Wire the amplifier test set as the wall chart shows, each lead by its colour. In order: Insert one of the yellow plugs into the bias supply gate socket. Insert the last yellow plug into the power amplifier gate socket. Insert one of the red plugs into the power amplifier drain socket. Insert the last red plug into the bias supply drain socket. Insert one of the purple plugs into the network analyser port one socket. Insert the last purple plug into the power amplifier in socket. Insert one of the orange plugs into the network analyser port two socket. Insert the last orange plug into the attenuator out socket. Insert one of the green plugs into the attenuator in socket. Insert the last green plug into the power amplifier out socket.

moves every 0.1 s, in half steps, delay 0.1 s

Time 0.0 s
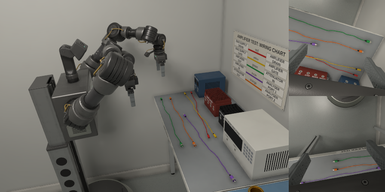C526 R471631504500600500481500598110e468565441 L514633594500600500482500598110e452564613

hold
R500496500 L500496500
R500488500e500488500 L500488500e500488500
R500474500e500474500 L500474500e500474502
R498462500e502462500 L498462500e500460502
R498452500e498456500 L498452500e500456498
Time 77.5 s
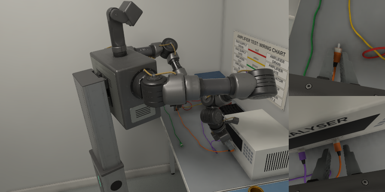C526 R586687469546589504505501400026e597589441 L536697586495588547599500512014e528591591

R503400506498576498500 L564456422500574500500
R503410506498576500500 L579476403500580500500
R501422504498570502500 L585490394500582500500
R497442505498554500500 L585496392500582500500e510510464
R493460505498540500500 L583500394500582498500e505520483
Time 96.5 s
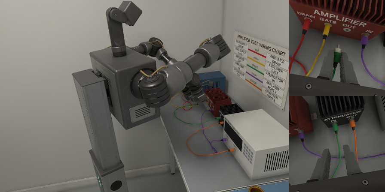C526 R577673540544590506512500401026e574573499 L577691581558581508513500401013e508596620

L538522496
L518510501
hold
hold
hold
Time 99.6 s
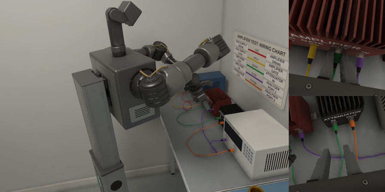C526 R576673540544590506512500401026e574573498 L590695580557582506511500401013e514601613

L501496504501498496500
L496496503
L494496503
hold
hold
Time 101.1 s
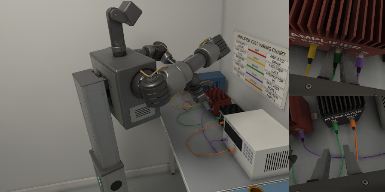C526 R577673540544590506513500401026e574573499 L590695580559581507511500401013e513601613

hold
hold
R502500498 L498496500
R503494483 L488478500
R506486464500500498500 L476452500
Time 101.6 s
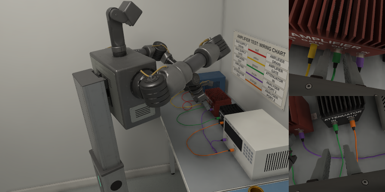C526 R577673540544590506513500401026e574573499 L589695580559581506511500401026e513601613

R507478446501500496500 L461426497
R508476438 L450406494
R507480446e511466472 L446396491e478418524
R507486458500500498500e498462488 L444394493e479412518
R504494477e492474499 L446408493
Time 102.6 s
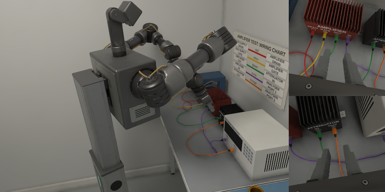C526 R579668525547588506513500401026e577564491 L567658578559581506511500401026e503572623

hold
hold
hold
hold
hold
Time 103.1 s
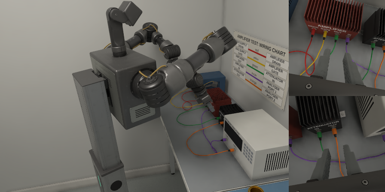C526 R579668525546588506513500401026e577564491 L567658578559581506511500401026e503571623

hold
hold
hold
hold
L500498500
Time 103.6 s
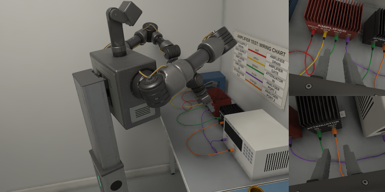C526 R579668525546588506513500401026e577564491 L567658578559581506511500401026e503571623

done
